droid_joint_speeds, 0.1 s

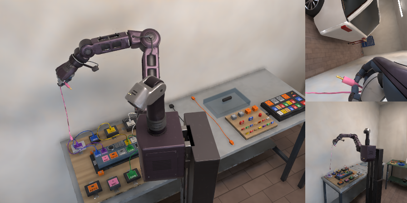R joints 17 129 -6 111 132 -39 -44, 431 -346 576, 41 -30 -86, 69 72 7, 0, tips 14 31 90, 16 45 92, 5 38 53, -8 36 47, -18 35 43. Torso joints 852. Base. Camera 77 678 1311, -2 -76 -65, -100 8 -6

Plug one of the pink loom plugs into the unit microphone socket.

[-0.47, 0.24, 0.48, 0.19, -0.27, 0.32, 0.69, 1.00, 0.000, 0.000, 0.000, 0.000, 0.000, 0.000, 0.000, 0.000, 0.000, 0.000, 0.000, 0.000, 0.000, 0.000, 0.000, -0.001, 0.000, 0.000, 0.00]
